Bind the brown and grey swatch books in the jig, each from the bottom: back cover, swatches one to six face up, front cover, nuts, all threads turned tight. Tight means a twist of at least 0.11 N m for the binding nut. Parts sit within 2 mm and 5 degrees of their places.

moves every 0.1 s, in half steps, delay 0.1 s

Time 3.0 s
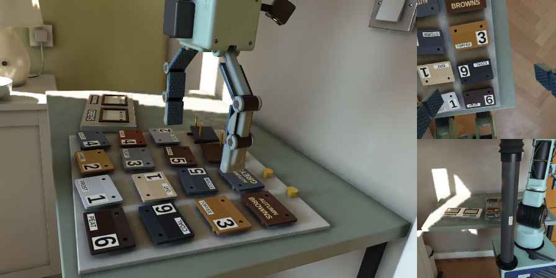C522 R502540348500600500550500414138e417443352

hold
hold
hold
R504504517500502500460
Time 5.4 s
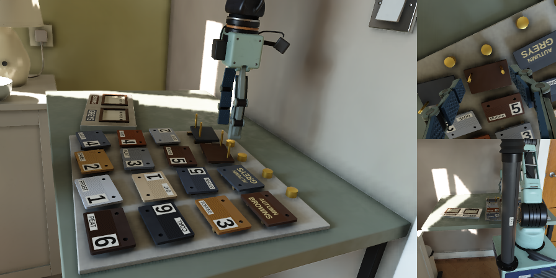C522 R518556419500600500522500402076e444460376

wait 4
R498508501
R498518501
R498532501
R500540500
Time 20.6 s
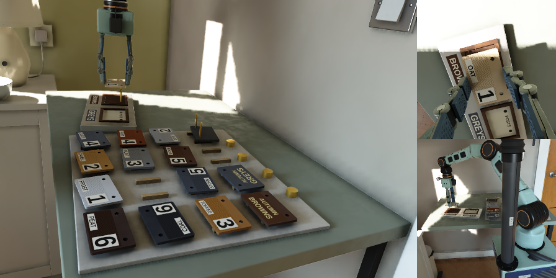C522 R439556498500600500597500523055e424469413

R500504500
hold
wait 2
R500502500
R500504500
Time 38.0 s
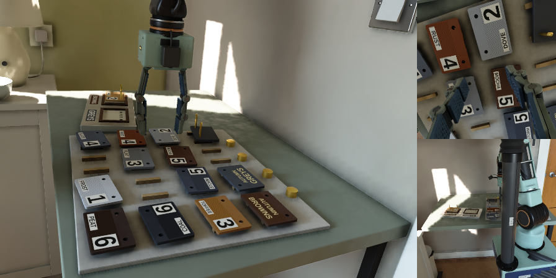C522 R484559416500600501594499535064e413446382

R551500409497496500500
R553500408497496500500
R553500411499496498500
R553500411500496500500
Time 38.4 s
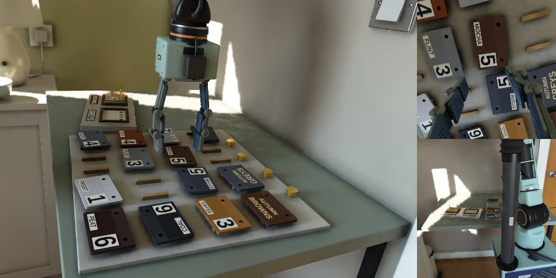C522 R497559393500600500592500538064e420447377

R554500409500496500500
R555502407499496498500
R550504410e539516490
R549508416499498498500e540518492
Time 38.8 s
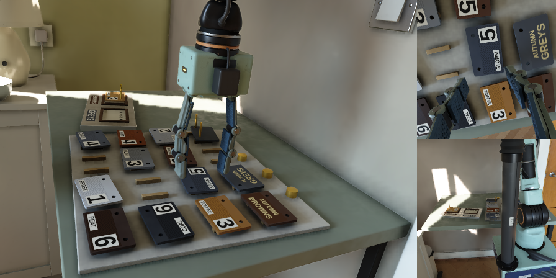C522 R507560375500600500591500541064e427449374

R539514435
R525516455
R510510481
R503502495
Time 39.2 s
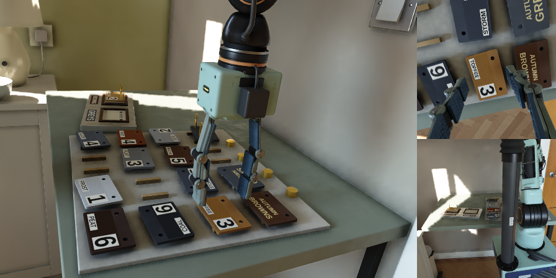C522 R514563362500600500591500542064e435453372

hold
hold
R502514499
R500528497
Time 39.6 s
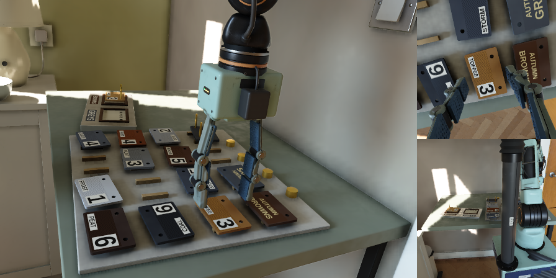C522 R514564362500600500591500542064e436453372

R500530497
R500522500499498498500
R498512501
R498504501500500500500
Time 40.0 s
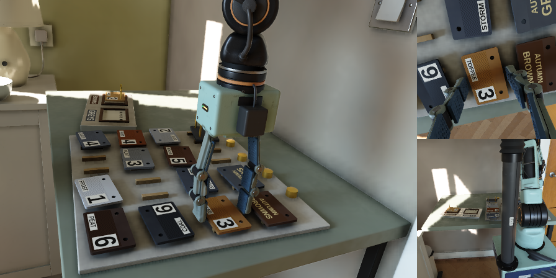C522 R514569361500600499591500542064e437454372

hold
R500498500500500500485
hold
R500500500
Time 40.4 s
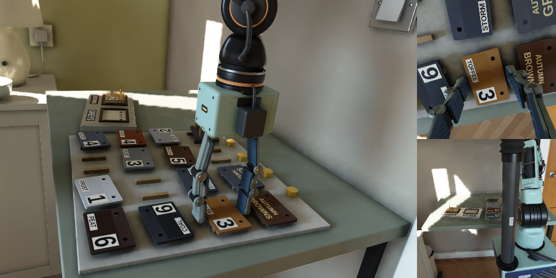C522 R514568361500600499591500542064e437454372

hold
hold
hold
hold
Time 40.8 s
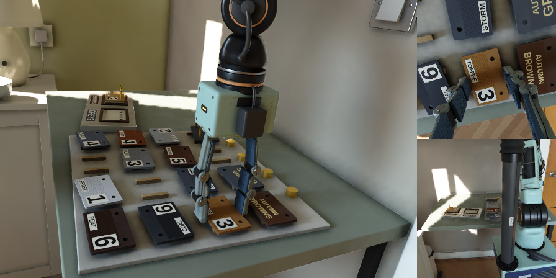C522 R514569361500600499591500542055e437454372

hold
R500496500500500500493
R500480503500500500504
R496458508
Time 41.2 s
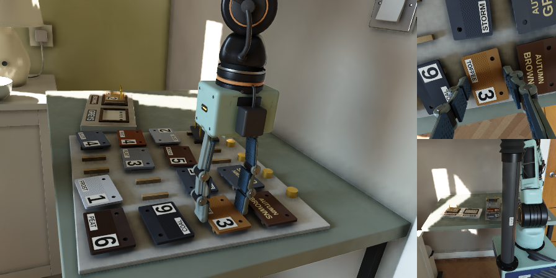C522 R514568361500600499591500542055e437454372

R481444530
R467440554500502500500
R456458574
R450482587500502503500
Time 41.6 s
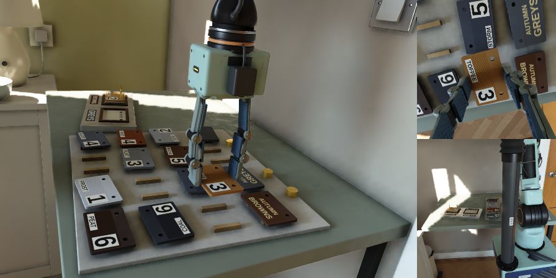C522 R508555372501600499591499541055e426448372

R445496593500504503500e460488521
R447500595501504502500
R447500595501504502500
R447500589501506502500
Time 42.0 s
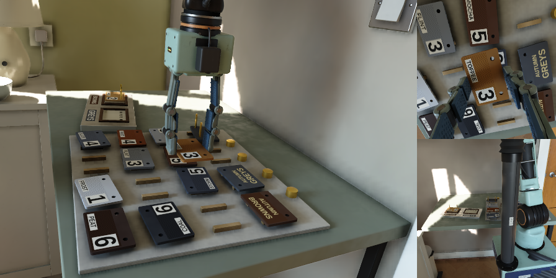C522 R496555393501600499592500538055e418446376

R447500592
R447500592500504500500
R448500594500504500500
R449500591501504502500
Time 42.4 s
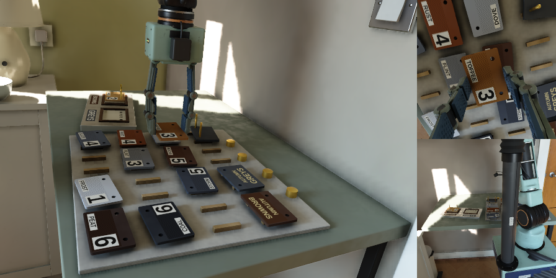C522 R485555414501600499594499535055e413445379

R447500592501504502500
R447500592501504502500e483506530
R447500592503504500500e484508534
R448500594503504500500
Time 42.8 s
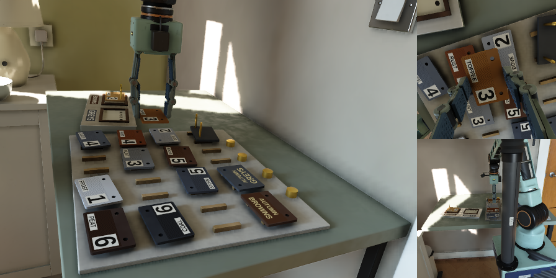C522 R473555435500600500595500532055e409447386

R448500594500506500500
R445500593
R447500592500504500500
R448500594503504500500
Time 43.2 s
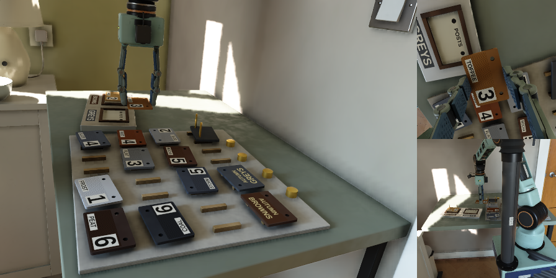C522 R463555453501600499596500529055e408449392

R450500592503504500500
R447500592503504500500
R447500592502504499500e484530553
R447500595501504502500e483536557
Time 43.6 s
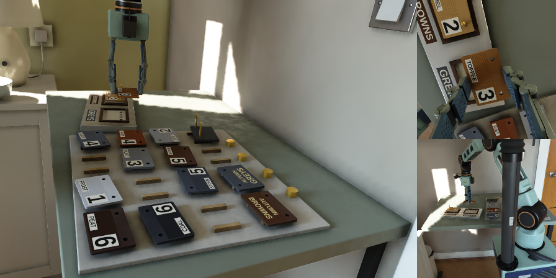C522 R452555474501600500597499526055e406454402

R447500595
R452502588502502499500
R462502569
R472504550
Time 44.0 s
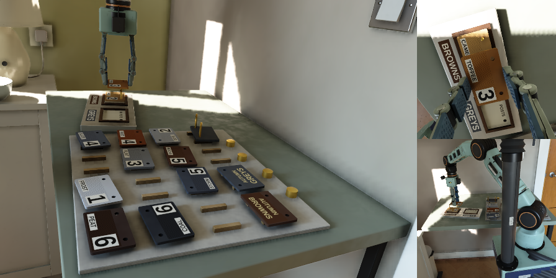C522 R441555493501600500597499524055e403463415

R487504524501500502500
R496506508
R503506500
R502504499
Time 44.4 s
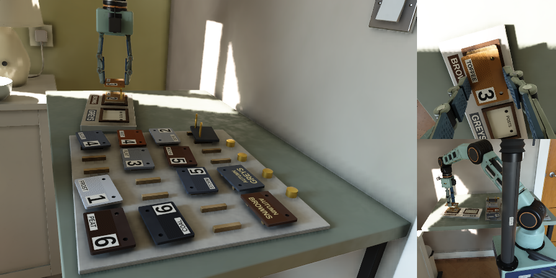C522 R438556498501600500597499524055e403467419

R500502500
R500502500
hold
hold
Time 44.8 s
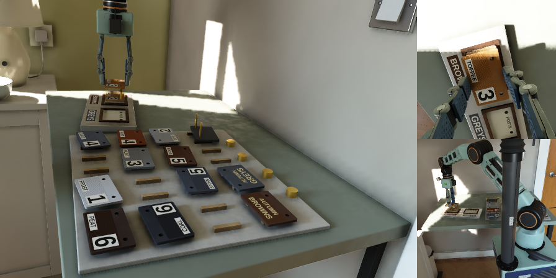C522 R438557498501600500597499524055e403467419

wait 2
R500502500499500498500
R500506500497500497500
R500510500
R502512499
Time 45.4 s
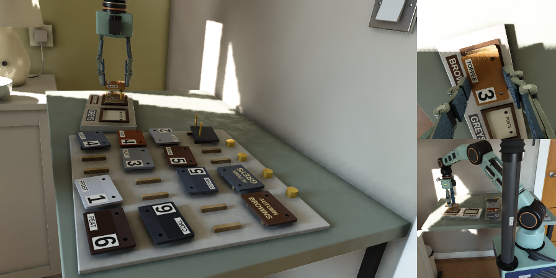C522 R438558498502600499597498524055e402467420

R502512499
R500512500
R500510500
R500510500
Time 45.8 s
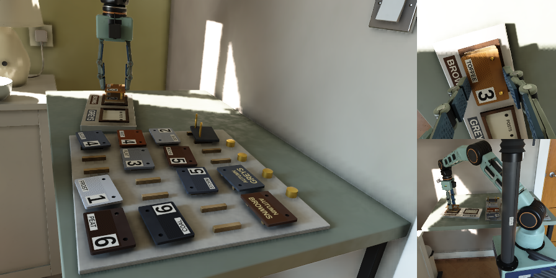C522 R439561498502600499597498524055e402468420

R500512500
R500512500501500502500
R500510500
R500510500
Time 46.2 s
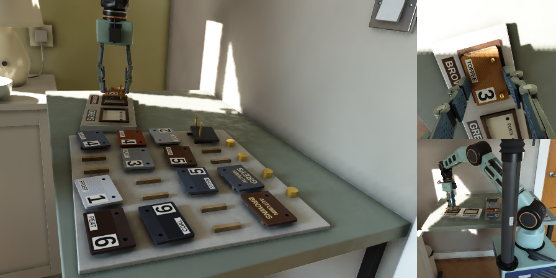C522 R439563498501600499597499524055e403468421

R500512500
R500512500501500502500
R500508500
hold
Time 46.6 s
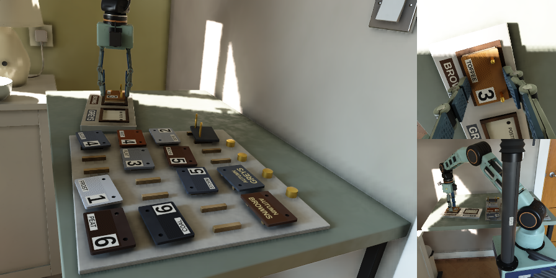C522 R439565498501600500597499524055e403469421

hold
R498500501500500500510
R498500501500500500509
hold
hold
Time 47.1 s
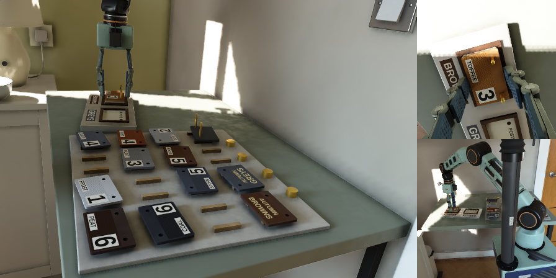C522 R438565498501600500597499524064e403469421

R502496499
R504482492
R509470477
R522470445
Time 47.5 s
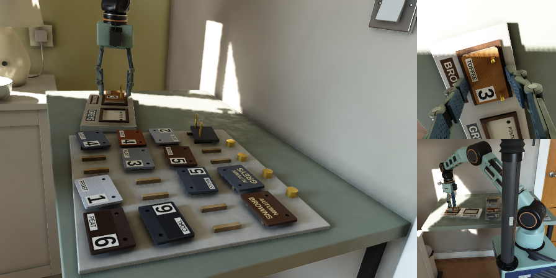C522 R439564498501600500597499524064e403468420

R532480418500498500500
R539488404e501450439
R538496402500498500500e501458442
R536500404498496501500e505464444
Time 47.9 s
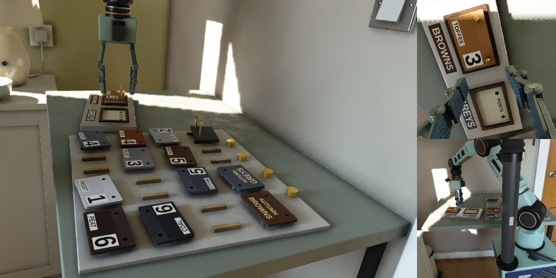C522 R445559482501600501597499525064e403458409

R539500401
R539500401498498501500
R538502402498496501500
R539502401
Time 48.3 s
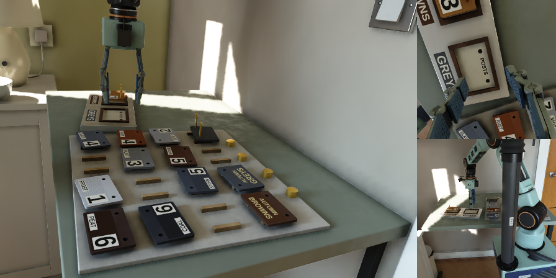C522 R453559460500600501596500527064e405450396

R539504401497498500500
R538506405499496498500
R536510412
R525516434
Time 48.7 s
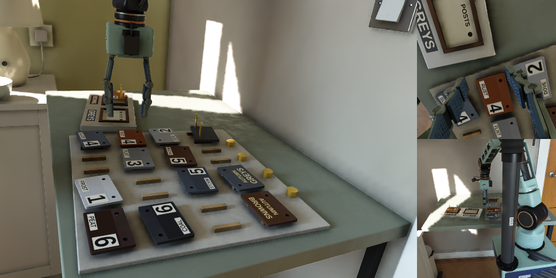C522 R461560438500600501596500529064e406446384

R516518460498500501500
R509512482
hold
hold
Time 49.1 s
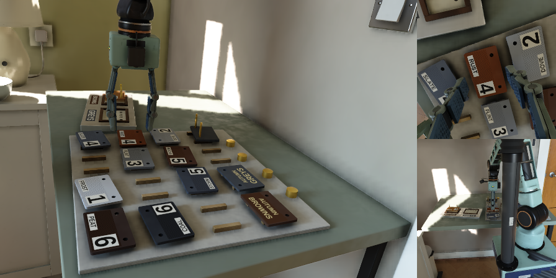C522 R466563428500600501595500530064e407445381

R498502501
R498514501499500498500
R498524504
R500526503
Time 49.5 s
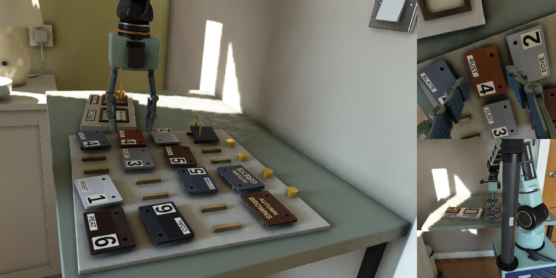C522 R465564428500600500595500530064e407445382

R500520500
R500512500
hold
hold
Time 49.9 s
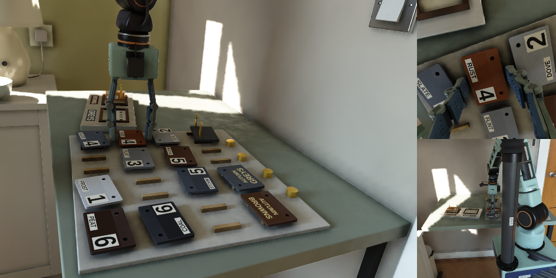C522 R465569428500600500595500530064e409446384

R500500500500498500485
hold
hold
hold
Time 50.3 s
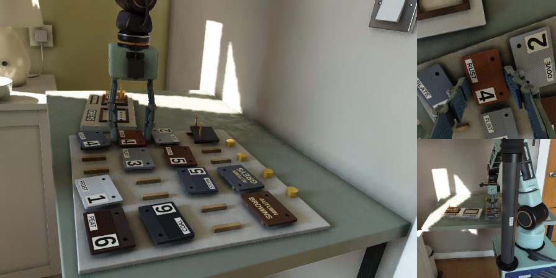C522 R465569428500600500595500531055e409446384

hold
R500500500500500500493
R500496500500500500504
R498478501
R496458508
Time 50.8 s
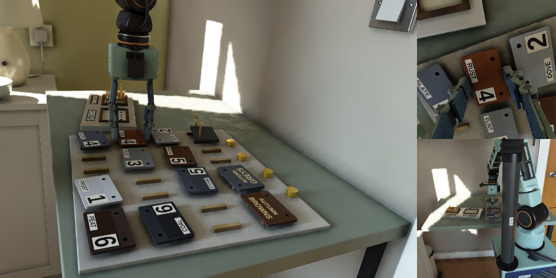C522 R465568428500600500595500531055e409446384

R486444533500502500500
R475440563e480498507
R467460585500502500500
R462482598500504500500
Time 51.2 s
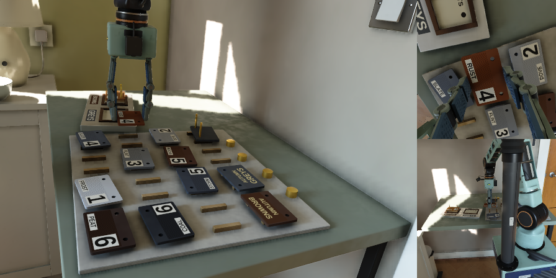C522 R463557436501600500595499530055e405445382

R460496602
R459500603500502500500
R460500602503504500500
R459500600
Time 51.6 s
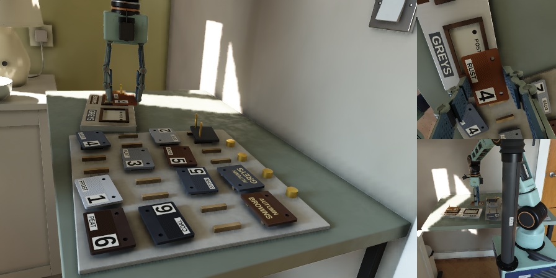C522 R454555458501600499596500528055e404449394

R460500602503502500500e491534560
R460500602500502500500
R460500602500504500500
R462502598
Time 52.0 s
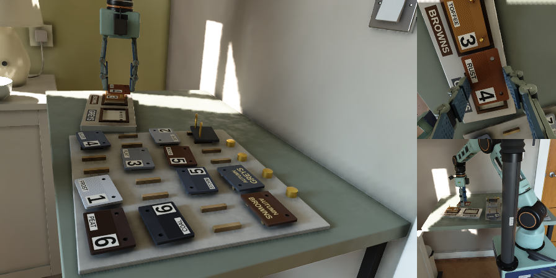C522 R445555480500600499597500525055e403457407

R469504578503502500500
R480504554
R491502526
R496504508
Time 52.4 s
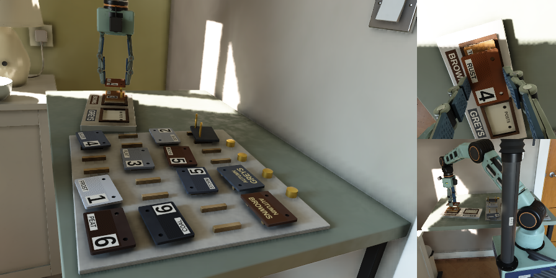C522 R439556498501600500597500524055e403467419

R500506500
R500504500
R500504500
hold
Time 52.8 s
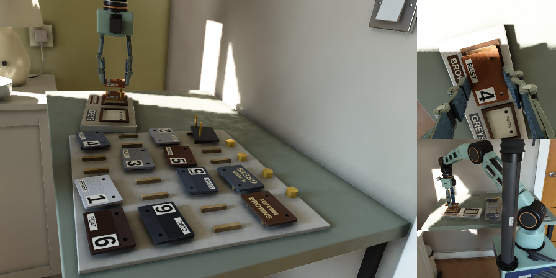C522 R438557498500600500597500524055e403467419

hold
hold
R500502500
R500504500499500498500
R500508500
